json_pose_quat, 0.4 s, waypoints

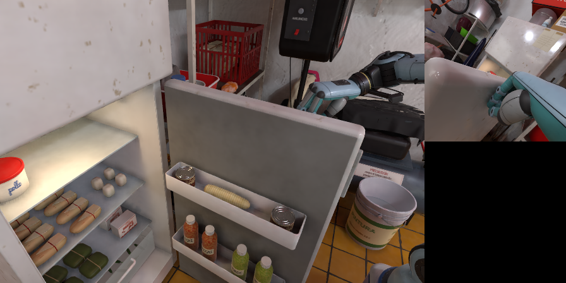R 659 -102 1071, 37 26 -89, 73 52 46, 0, tips 18 49 147, 28 60 149, 7 60 148, -12 49 72, -26 48 65. Camera 609 587 1423, 38 -75 -54, -89 -46 2
{"arm": {"position": [0.659, -0.102, 1.071], "rotation": [0.107, 0.445, 0.864, 0.208], "gripper": 0.000, "thumb": [0.018, 0.049, 0.147], "index": [0.028, 0.060, 0.149], "middle": [0.007, 0.060, 0.148], "ring": [-0.012, 0.049, 0.072], "little": [-0.026, 0.048, 0.065]}}

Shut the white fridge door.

{"arm": {"position": [0.676, 0.021, 1.065], "rotation": [0.123, 0.450, 0.853, 0.234], "thumb": [0.018, 0.051, 0.146], "middle": [0.007, 0.059, 0.148], "ring": [-0.012, 0.049, 0.071], "little": [-0.025, 0.048, 0.065]}}
